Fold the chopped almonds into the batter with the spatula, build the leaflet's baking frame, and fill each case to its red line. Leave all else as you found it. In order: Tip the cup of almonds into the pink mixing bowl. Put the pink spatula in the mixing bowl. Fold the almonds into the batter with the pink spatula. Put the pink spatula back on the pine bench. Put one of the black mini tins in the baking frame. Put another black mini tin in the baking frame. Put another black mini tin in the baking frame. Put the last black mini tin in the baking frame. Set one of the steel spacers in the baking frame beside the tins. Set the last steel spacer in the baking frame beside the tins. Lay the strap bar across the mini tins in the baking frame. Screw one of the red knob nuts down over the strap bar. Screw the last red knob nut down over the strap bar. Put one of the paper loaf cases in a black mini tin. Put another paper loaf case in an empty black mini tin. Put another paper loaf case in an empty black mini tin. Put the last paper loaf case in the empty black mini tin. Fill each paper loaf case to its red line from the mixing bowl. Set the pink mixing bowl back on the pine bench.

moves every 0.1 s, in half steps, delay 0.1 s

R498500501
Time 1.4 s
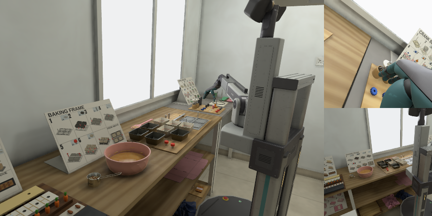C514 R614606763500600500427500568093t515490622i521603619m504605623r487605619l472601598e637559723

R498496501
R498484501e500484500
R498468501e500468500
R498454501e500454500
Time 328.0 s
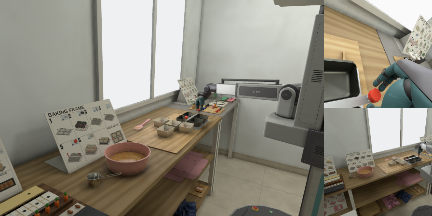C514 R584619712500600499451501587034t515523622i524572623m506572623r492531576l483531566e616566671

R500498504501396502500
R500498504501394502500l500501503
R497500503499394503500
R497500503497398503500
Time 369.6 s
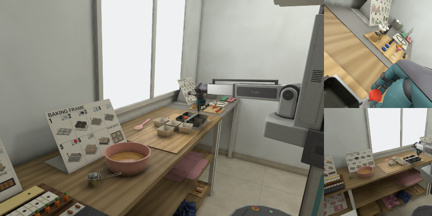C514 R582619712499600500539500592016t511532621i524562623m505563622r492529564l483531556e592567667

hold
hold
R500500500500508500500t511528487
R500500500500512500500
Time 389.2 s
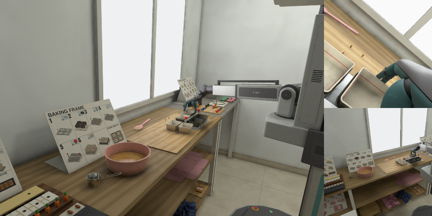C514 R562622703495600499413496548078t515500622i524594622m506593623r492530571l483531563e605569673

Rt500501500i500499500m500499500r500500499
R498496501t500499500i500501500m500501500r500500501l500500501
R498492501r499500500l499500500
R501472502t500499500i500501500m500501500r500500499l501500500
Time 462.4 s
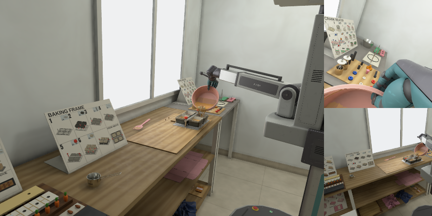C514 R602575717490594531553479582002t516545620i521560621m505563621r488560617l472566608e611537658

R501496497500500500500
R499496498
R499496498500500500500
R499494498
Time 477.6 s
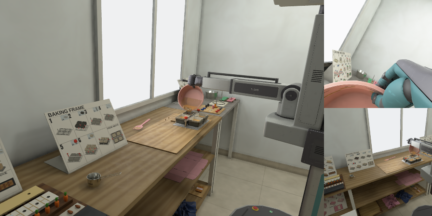C514 R571571717508575566543438565000t515546621i519559621m505561621r487558618l473562608e577552649

R498496496504500494500
R498496496505498496500
R498496496503498497500
R499498498501500497500
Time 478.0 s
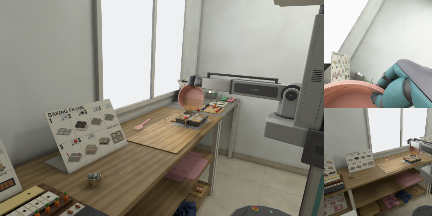C514 R571571717511572568540434563000t515546621i519559621m505561621r487558618l473562608e577553648

hold
hold
hold
hold
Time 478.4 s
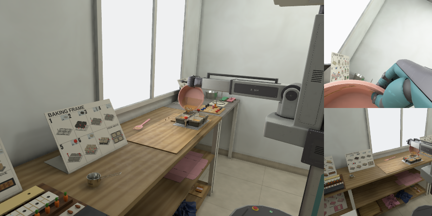C514 R570571716512572569540433563000t515546621i519559621m505560621r487558618l473562608e576554648

hold
hold
R506500508495500502500
R511502519488500508500
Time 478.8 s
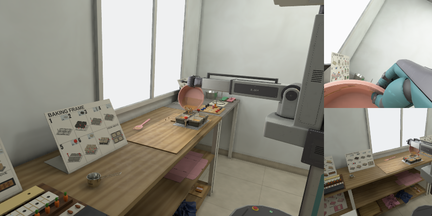C514 R570571717512572568540433563000t515546621i519559621m505560621r487558618l473562608e577553649

R517504532479500512500
R524504542474500514500
R525506546473498517500
R524504544473498517500
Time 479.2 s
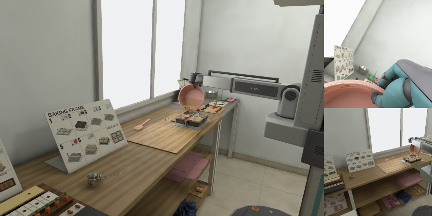C514 R574572723505582556545448572000t515546621i519559621m505561621r487557618l473562608e582546659

R520504535477500513500
R516502526483500510500
R508500514490500507500
R504498505
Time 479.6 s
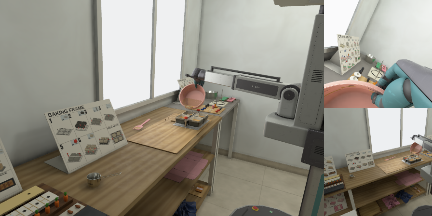C514 R578574730497590543548463579000t515546621i519559621m505561622r487558618l473562608e586541667

R502500504498500501500t504528483m500495498
R502500504496500502500
hold
R503500501
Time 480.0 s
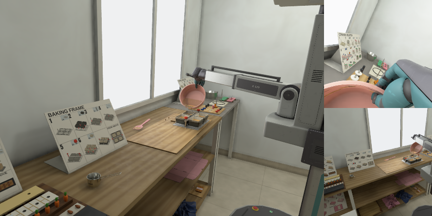C514 R578574730496591542549465580000t515546621i519559621m505561622r487558618l473562608e587541668

R502500504498500501500
R502500504496500502500
hold
R503498501497500503500
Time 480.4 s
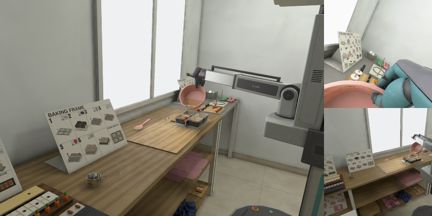C514 R578575731496591541549466580000t515546621i519559621m505561622r487558618l473562608e587541668

R502498504
R502500504496500502500
R502504505493500503500
R505508511490500507500
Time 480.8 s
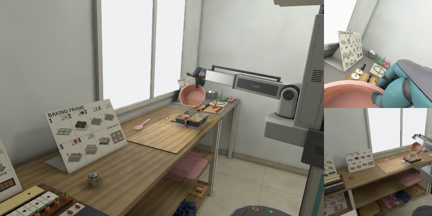C514 R578575731495592540549468581000t515546621i519559621m505561622r487558618l473562608e587541669

R508510512488500508500
R508510514487500506500
R508508514487500506500
R506508513488500508500
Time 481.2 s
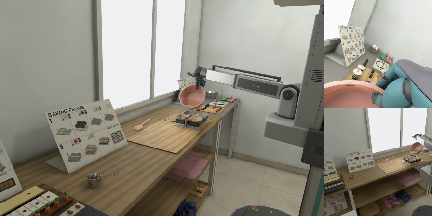C514 R580578733491594532550477583000t515546621i519559621m505561622r487558618l473562608e590539675

R507510510488500508500
R503510503488500508500
R492506477488502508500
R476502447488502508500
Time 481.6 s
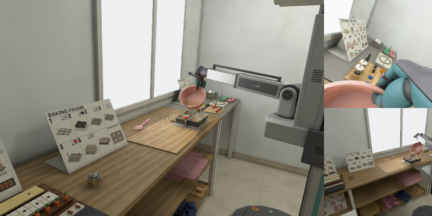C514 R580580734486596524552486585000t515546621i519560621m505561622r487558618l473562608e592539677

R463500424490502507500
R460498413489502505500
R457498410489502505500
R457500410490502507500
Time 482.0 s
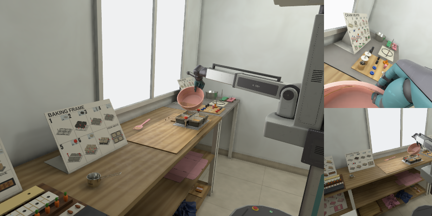C514 R572580717482597518553494584000t515546621i519560621m505561622r487558618l473562608e586537663

R457500410492504506500
R459498409492504506500
R457498410490502507500
R457498410490502507500
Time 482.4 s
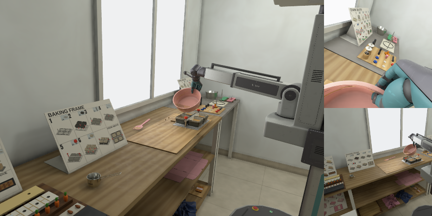C514 R563581698479597514556500583000t515546621i519560621m505561622r487558618l473562608e580535648

R457498410490502507500
R457498410490502507500t505528483i501485495
R457498410490502507500
R458500412490502507500
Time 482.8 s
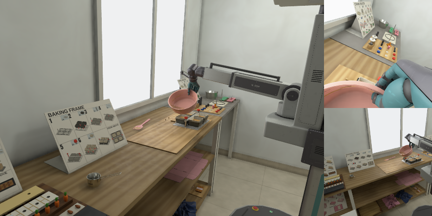C514 R555581680475596510557506582000t515546621i520560621m505561622r487558618l473562608e575534637

R458500412490502507500
R457500410487502506500
R458498412489502505500i500486495m499494498
R459498411490504507500
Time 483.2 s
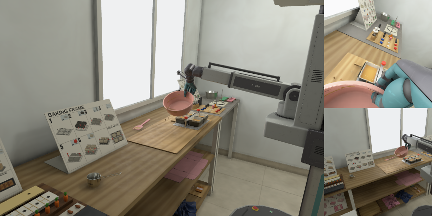C514 R544581658472596504558514580000t515546621i521560622m505562622r487558618l473562608e566533619

R459498411490504507500
R458498412490502507500
R458498412490502507500
R458498412490502507500
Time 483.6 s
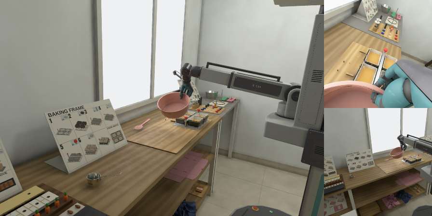C514 R535581638468595499559521578000t515546621i522560622m504562622r487558618l473562608e560532604

R458498413488502508500
R458498413488502508500
R459498411490502507500
R459498411490502507500
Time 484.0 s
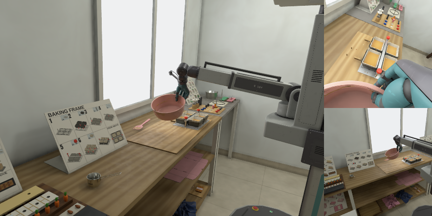C514 R526581618464593494560528575000t516546621i522560622m504562622r487558618l473562608e553531590

R458498412490502507500
R458500412490502507500
R458500412490502507500
R458498412490502507500
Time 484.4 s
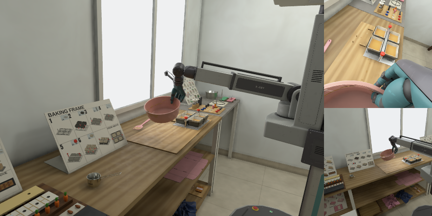C514 R517581601461591491560533573000t516546621i522560622m504562622r487558618l473562608e548530580

R458498413491502509500
R458498413489504509500
R459498411488504508500
R459498411490502507500
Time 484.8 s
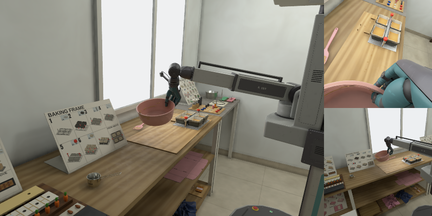C514 R507581578456589486560541569000t516546621i522560622m504562622r487558618l473562608e539530562

R458498412490502507500
R458498413490502507500
R458498413490502507500
R458498412491502509500
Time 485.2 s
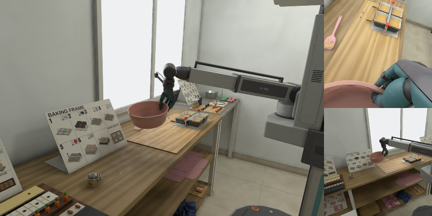C514 R498581559452586482560546565000t516546621i522560622m504562622r487558618l473562608e531529547

R458498412489502509500
R460498413488502508500
R459498411490502507500
R458500412490502507500
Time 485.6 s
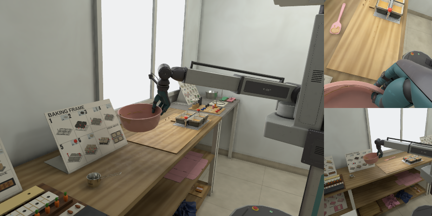C514 R489581541448583479559552561000t516546621i522560622m504562622r487558618l473562608e526529536

R459512415490502507500
R464526422490502507500
R475556445
R486580474495500504500
